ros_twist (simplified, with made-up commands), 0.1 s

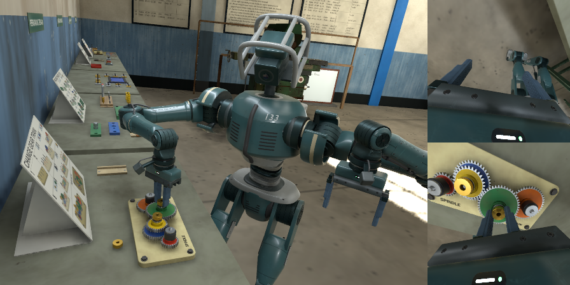R 411 -145 84, 0 0 -100, -3 -100 0, 25. L 272 373 208, -1 0 -100, 0 -100 0, 110. Base. Camera 1051 427 607, -80 -50 -34, -56 82 10

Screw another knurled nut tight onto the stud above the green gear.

right_twist: {linear: {x: 0.000, y: 0.000, z: -0.003}, angular: {x: 0.01, y: -0.04, z: -2.12}}
right_gripper: {position: 0.015}
left_twist: {linear: {x: 0.000, y: 0.000, z: 0.000}, angular: {x: 0.00, y: 0.00, z: 0.00}}
left_gripper: {position: 0.110}
cmd_vel: {linear: {x: 0.000, y: 0.000}, angular: {z: 0.00}}
